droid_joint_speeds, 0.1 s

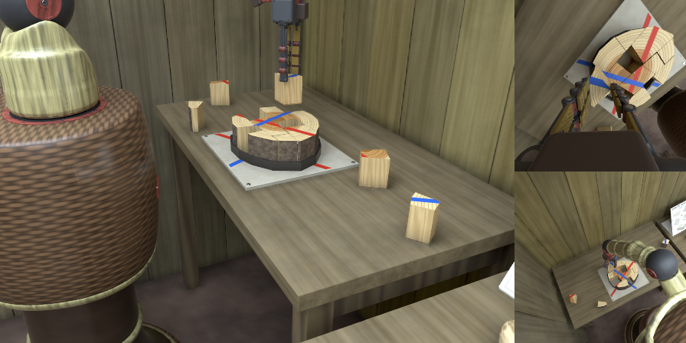R joints -27 17 27 94 -1 42 60, 535 254 187, 0 -1 -100, -53 -85 1, 39. Torso joints 194. Base. Camera 258 -904 497, 15 88 -44, 98 -17 -1

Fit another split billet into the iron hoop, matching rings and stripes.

[-0.02, 0.12, 0.02, -0.09, 0.00, -0.05, 0.02, 0.74, 0.000, 0.000, 0.000, 0.00]
